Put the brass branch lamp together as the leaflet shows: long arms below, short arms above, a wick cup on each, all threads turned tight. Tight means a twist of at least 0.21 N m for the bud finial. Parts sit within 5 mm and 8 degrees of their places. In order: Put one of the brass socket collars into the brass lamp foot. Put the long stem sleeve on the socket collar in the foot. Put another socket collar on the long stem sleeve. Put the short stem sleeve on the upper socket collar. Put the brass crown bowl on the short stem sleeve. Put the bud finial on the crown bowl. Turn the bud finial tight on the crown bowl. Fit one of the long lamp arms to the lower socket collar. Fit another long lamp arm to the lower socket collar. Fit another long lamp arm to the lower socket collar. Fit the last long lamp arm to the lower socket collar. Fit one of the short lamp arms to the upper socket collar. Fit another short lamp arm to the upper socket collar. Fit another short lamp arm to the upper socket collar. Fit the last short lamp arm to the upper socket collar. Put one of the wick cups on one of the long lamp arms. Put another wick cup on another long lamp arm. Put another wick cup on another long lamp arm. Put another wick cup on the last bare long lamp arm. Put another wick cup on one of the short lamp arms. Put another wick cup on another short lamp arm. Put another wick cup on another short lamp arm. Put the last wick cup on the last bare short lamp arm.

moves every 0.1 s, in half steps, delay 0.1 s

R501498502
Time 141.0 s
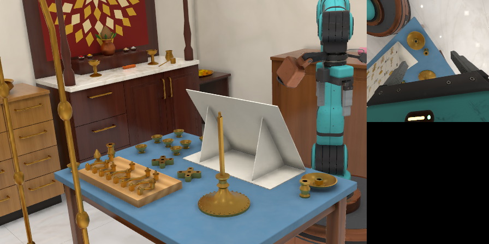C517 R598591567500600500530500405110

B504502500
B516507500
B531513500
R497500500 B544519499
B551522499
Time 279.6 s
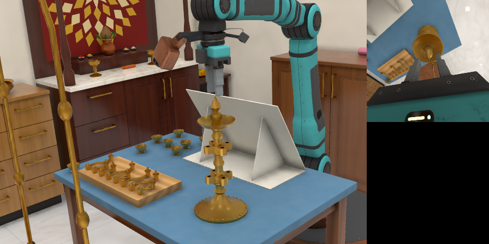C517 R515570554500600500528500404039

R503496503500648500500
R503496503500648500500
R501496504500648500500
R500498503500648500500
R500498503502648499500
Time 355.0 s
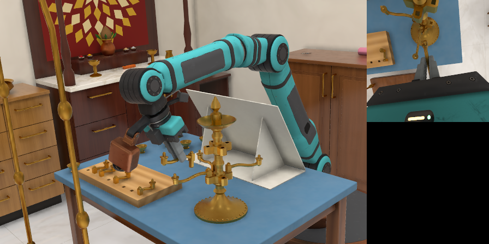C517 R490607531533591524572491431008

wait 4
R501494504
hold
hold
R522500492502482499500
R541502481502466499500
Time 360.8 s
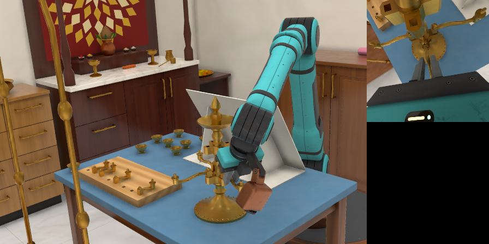C517 R521626537480583552594500535016

R496444483496536498506
R486452493496546498500
R480458498496552498500
R477462501496554498500
R477464501494554500500
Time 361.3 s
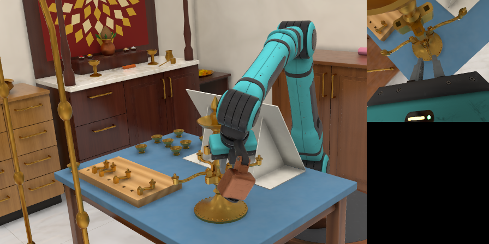C517 R519617534494584554599500511022

R477466504494554500500
R477468504494554500500
R477470504494554500500
R478472505496554501500
R478474505496556501500
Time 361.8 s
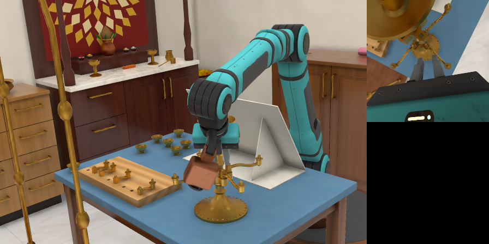C517 R515611534513586549597499475022

R480476507496556501500
R477478507496556501500
R478478508496554501500
R478482508498554501500
R479484510498554501500
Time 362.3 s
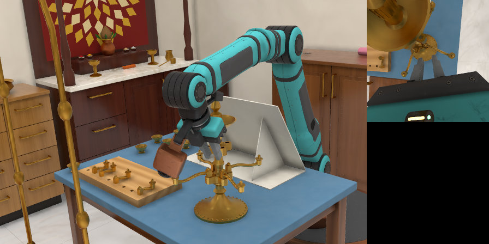C517 R511607535527587540584499445022

R479486510498554501500
R479488510498554501500
R479488510498554501500
R479490512498554501500
R479492512498554501500
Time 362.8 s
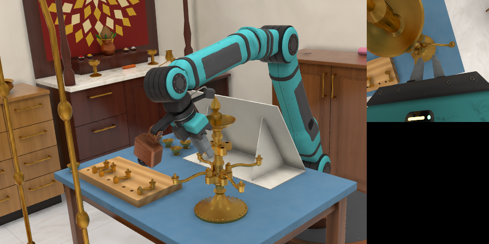C517 R506605536540588526556499417022

R479494515498556501500
R479496515500556500500
R479500515500556500500
R479502515500554500500
R479502515499554498500
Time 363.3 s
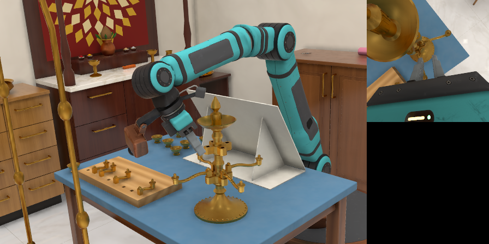C517 R502605538546588510523499403022

R479502518499554498500
R480504520499554498500
R478508521500554500500
R480510520500554500500
R480512522499556498500
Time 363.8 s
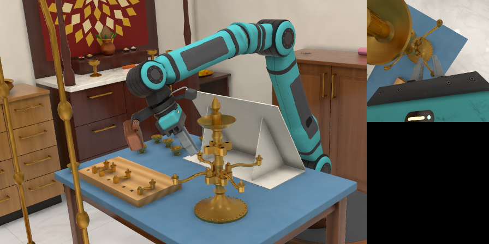C517 R498606541547588493487499401022

R478512524499556498500
R478514524499556498500
R478514524499554498500
R479516525499554498500
R478518527499554498500
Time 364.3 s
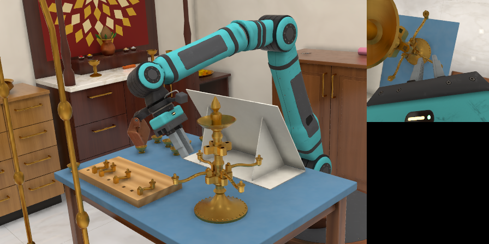C517 R494609545543587476453499412022

R476518528499554498500
R475518529499554498500
R474520528499556498500
R473520530499556498500
R473520530497556500500
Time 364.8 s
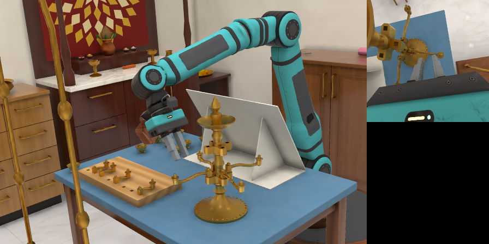C517 R489614550533586462425499434022

R472522532498554501500
R469522534498554501500
R469524534500554500500
R470524536500554500500
R472524534500552500500
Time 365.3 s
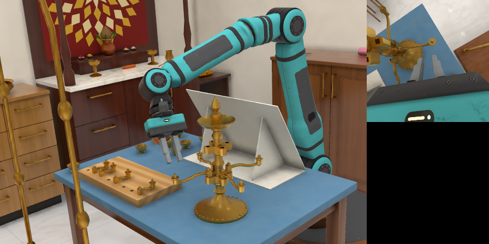C517 R483618556517586452406499465022

R479516528500540500500
hold
hold
R500498503
hold
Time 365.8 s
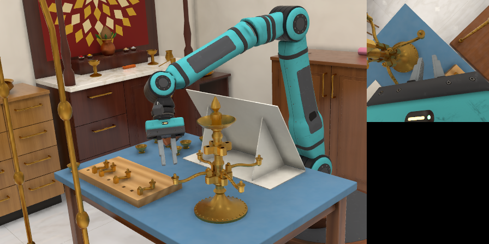C517 R480621560507586449401500485022

hold
R492506512498516501500
R481516524498532501500
R472524534500546500500
R468528540500552500500
R467528541500554500500
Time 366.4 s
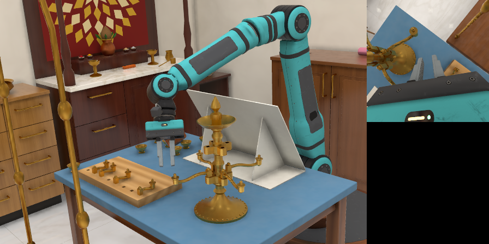C517 R477624563499586448400500501022

R468530543500556500500
R466528544500556500500
R466532544500556500500
R465532545500554500500
R466534547501554502500
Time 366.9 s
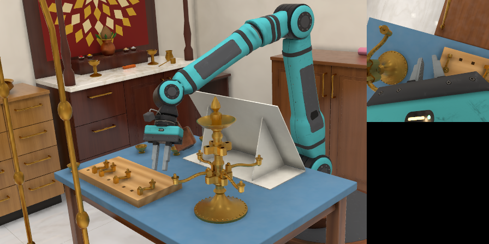C517 R471630570481586452407500536022

R466532547501554502500
R469532547500554500500
R471528543500548500500
R475524539500540500500
R480518530500532500500
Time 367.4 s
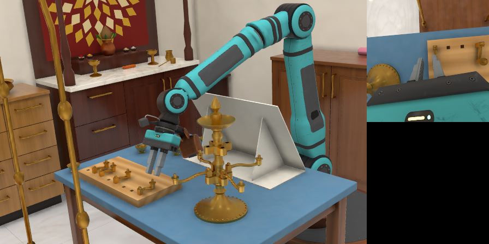C517 R464637579467586461424500565022

R485512523500524500500
hold
hold
hold
hold
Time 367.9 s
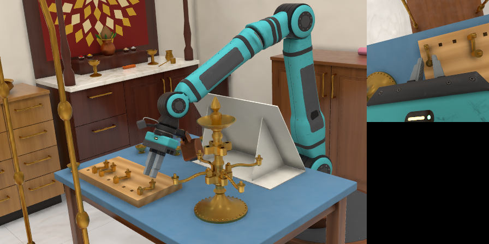C517 R462639582462586466433500575022

R501498502
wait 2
R493518495
R487536488500498500500
R480548483
R479548481
R484536484501498502500
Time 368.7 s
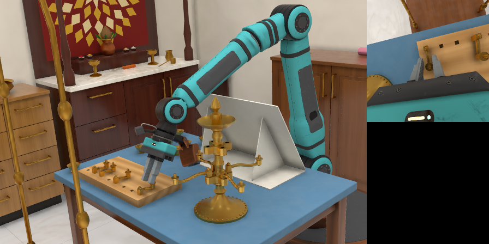C517 R460644580462586466433500574022

R489526491
R495516494
hold
hold
hold
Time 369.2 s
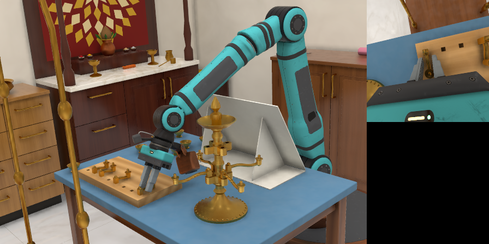C517 R458649578462586466432500574022

R501498502500500500478
hold
hold
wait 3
R501480502
R503464503
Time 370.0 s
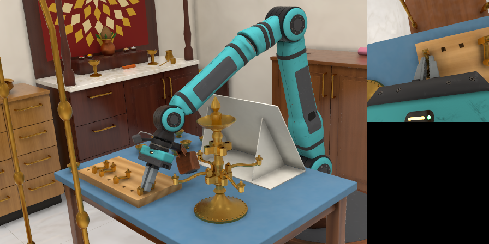C517 R458649578462586466432500574009

R503454503
R503456503
R501470502
R501482502
hold
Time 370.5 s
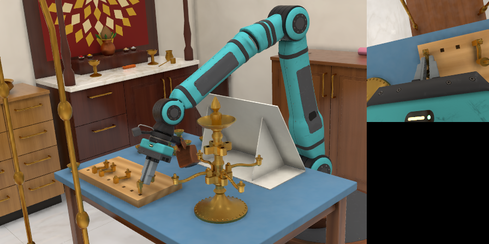C517 R458643579462586466432499574009

hold
hold
hold
R513486497500490500500
R525474492498478501500
R538458486498464501500
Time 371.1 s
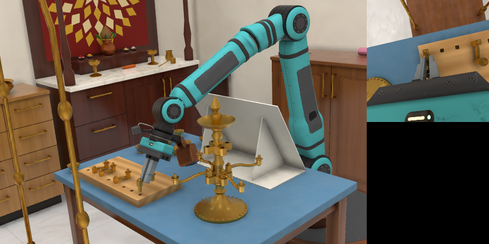C517 R458642579462586466432500573009

R548448483498454501500
R555440482498450501500
R558434482498448501500
R561426482499446498500
R562418484499446498500
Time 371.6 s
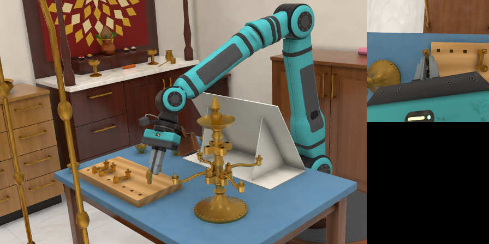C517 R467634575472586457415499552009

R566410486502446499500
R571404488502446499500
R576396488504446499500
R581392487504446499500
R589398485504446499500
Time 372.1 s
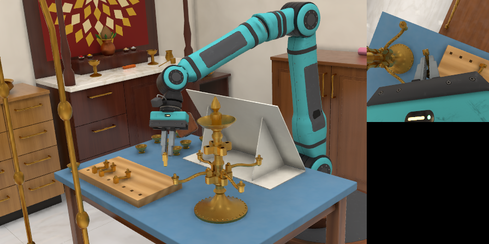C517 R479618572490586451402499520009

R595410483504446499500
R603426479503446497500
R604442478503448497500
R601460477502452499500
R590474479502460499500
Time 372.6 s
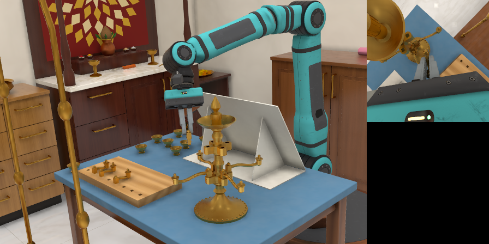C517 R496601569507588453401500485009

R572484483502470499500
R551490489502480499500
R530494493499488498500
hold
hold
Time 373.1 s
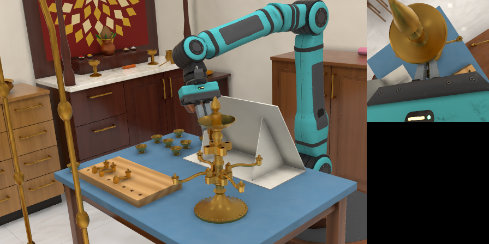C517 R509598565517588456406500465009

hold
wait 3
R503500503
R502504506
hold
hold
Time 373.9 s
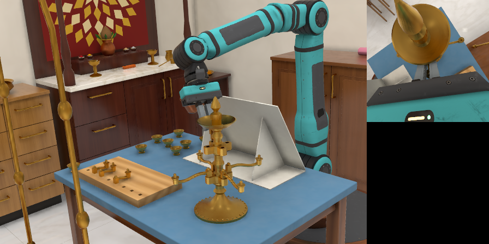C517 R510599565517588456407500464009

hold
hold
R503500503
R503504503
R503506503
R503506503
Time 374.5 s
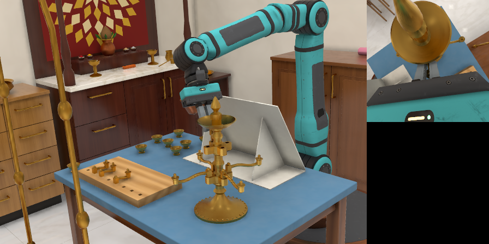C517 R510600565517588456407500464009

R501504502
hold
R500500503503500500500
hold
hold
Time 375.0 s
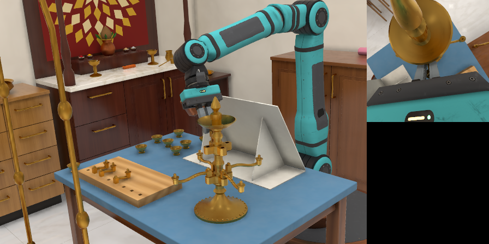C517 R510601565518588456407501464009

hold
R501506504
R501514504
R501520504
R501520504
hold
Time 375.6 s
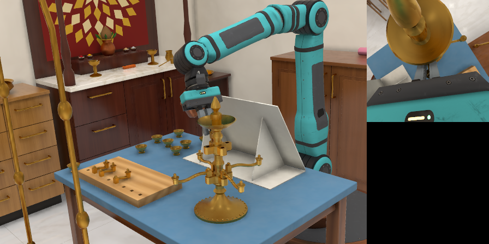C517 R510603565518588456407501464009

hold
hold
R501502504500500500510
R501502504501500502508
hold
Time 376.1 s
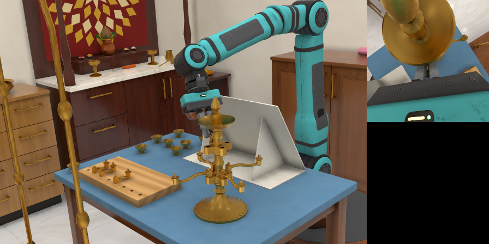C517 R510604565518588455407501464009

hold
hold
hold
R501498502
hold
hold
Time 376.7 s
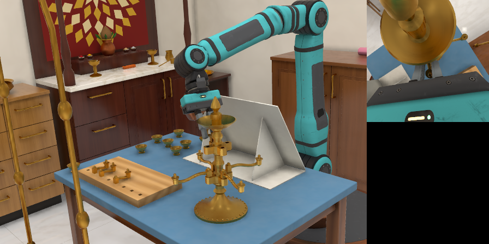C517 R510605566517588456407500464017

R498474513
R489450525
R475428532496508498500
R458422530495518497506
R435436526493532498500
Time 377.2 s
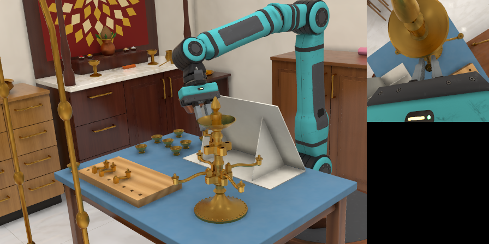C517 R508598568516588455406500466019

R417458526492542499500
R401494529493550501500
R392526536494552502500
R386556541495554504500
R385578547497554505500
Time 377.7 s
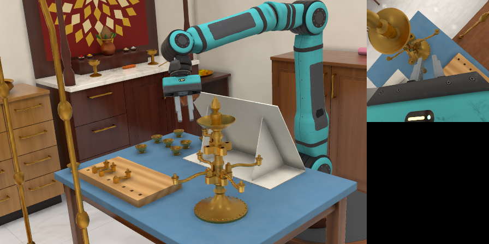C517 R491594574504586449400500493023

R385592553500556506500
R386598557501556504500
R387600564503556503500
R391600569501556502500
R393598575501556502500
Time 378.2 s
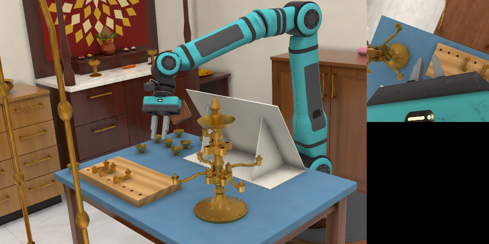C517 R470612584484585451404498529023

R395596578500556500500
R398594581502556499500
R401592581502554499500
R411582575502550499500
R425570566500544497500
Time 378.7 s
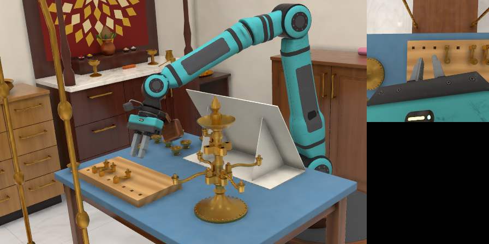C517 R450630598468586459420499560023

R444552552500534497500
R461536538500524500500
hold
R491508511
hold
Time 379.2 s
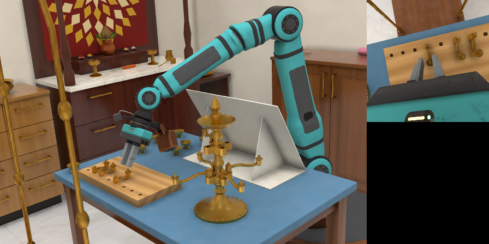C517 R440639607462586466433500574023

hold
hold
R501498502
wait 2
R494516492
R484534484
R479548478
R478550480
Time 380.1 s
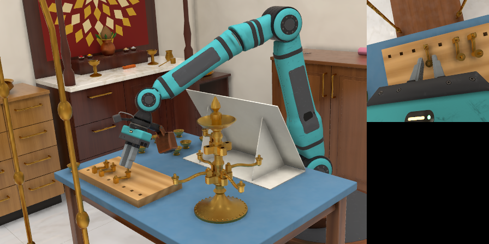C517 R439641606462586466433500575023

R484538484
R489526491
R493514495
R497506497
hold
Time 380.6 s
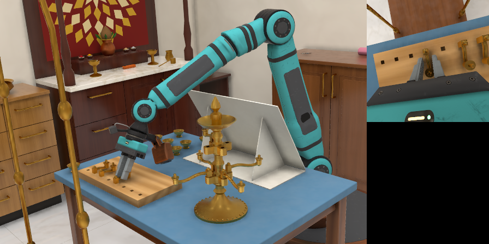C517 R436649603462586466433500575023

hold
R501498502500500500478
hold
hold
hold
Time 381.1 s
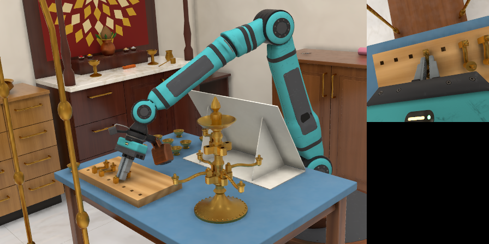C517 R436649603462586466433500575009

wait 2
R501480502
R501464502
R503454503500500500500
R503456503
R503470503
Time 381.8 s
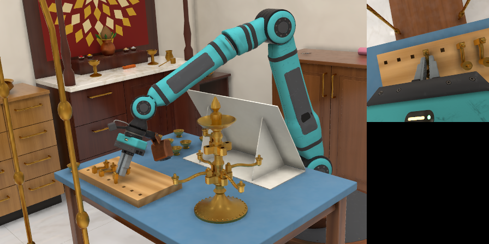C517 R436645603462586466433500574009

hold
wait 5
R502498499
hold
hold
R498488488502488499500
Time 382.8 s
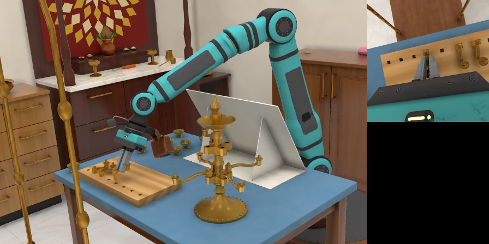C517 R436642603462586466433500575009

R495478478503476500500
R491470468506462500500
R491464461506454500500
R492460457506448500500
R495458454506446500500
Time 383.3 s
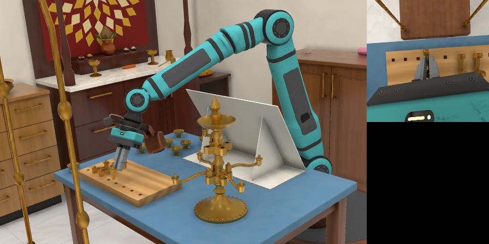C517 R434639598469587462421498561009

R500460453506444500500
R504460452504444502500
R508460451505444503500
R513460450504444505500
R516462450504444505500
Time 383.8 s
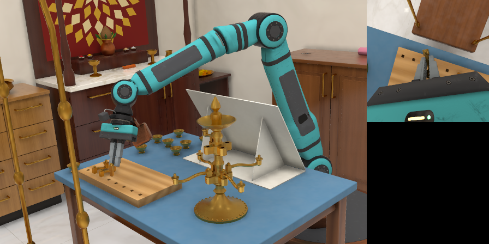C517 R434631589483589457404495528009

R521462451503444503500
R525462452503446503500
R528464453503446503500
R532464452503444503500
R537464451503444503500
